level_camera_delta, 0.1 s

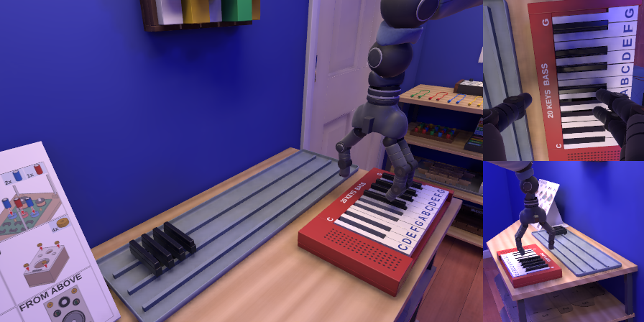R 278 349 619, 0 100 0, 63 0 -78, 101, tips 0 -63 177, 15 62 178, -15 60 178. Base. Camera 438, -1 43 90, 100 3 0

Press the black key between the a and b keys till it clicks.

R484507515500500500499t500500500i500499500m500500500
